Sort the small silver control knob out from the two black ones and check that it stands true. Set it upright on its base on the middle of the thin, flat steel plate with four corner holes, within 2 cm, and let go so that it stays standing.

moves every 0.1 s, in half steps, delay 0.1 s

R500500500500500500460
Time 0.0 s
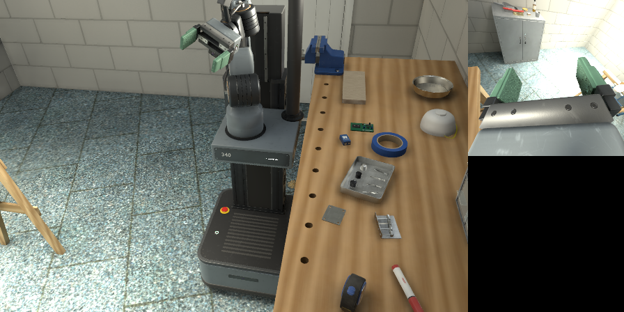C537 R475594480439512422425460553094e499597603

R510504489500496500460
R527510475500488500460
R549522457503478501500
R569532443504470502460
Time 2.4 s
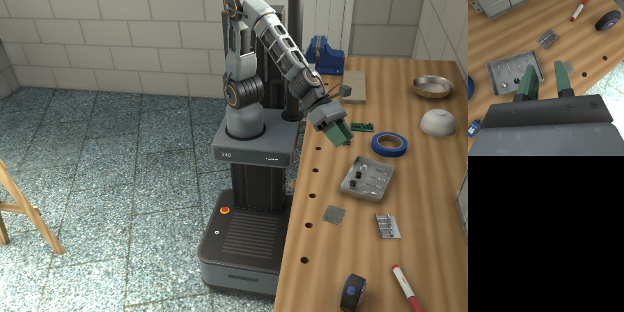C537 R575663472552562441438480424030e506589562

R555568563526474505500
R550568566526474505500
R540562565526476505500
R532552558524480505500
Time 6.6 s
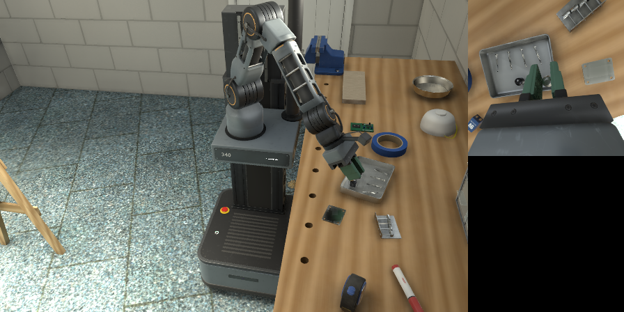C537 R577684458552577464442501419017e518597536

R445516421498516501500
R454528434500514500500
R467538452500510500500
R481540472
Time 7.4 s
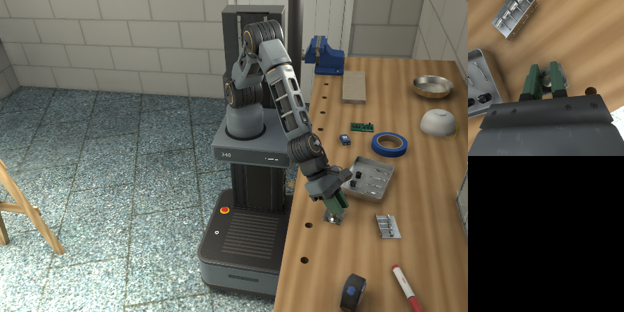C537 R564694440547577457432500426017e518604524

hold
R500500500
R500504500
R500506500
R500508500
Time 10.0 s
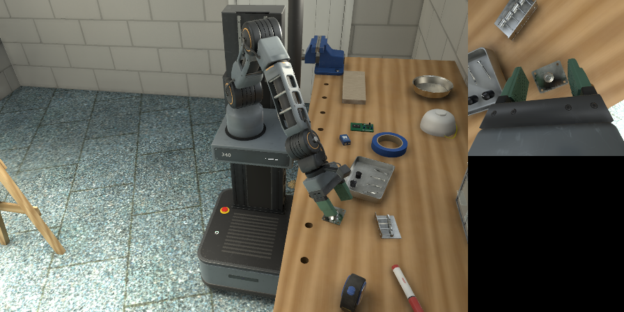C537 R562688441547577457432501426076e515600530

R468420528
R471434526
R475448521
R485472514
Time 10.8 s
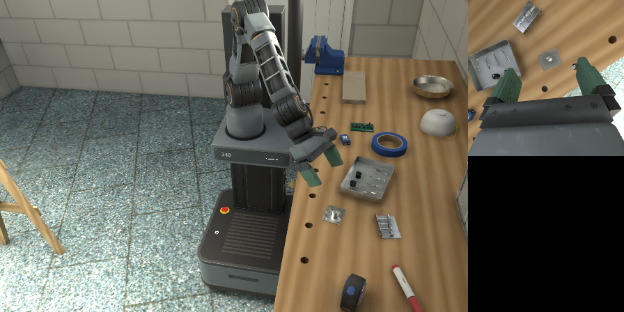C537 R555670448547577457432500426094e510593542

hold
hold
hold
hold
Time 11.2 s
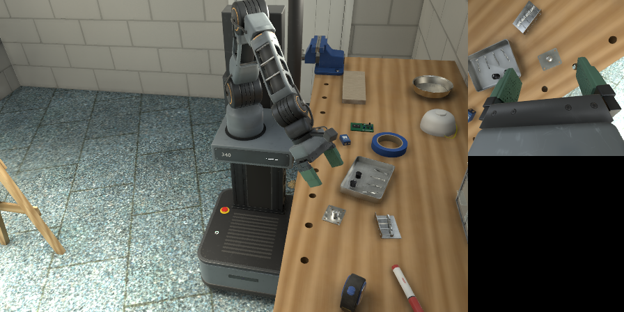C537 R555670448547577457432501426094e510593542

hold
hold
hold
hold
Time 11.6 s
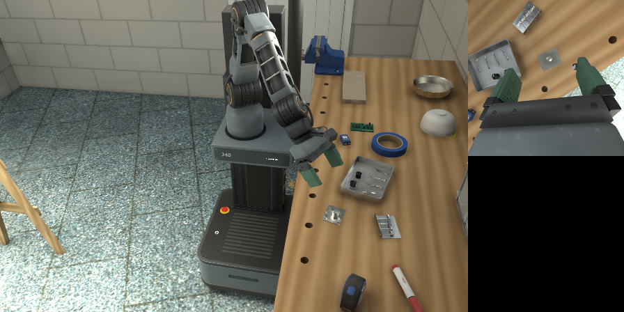C537 R555670448547577457432501426094e510593542

done
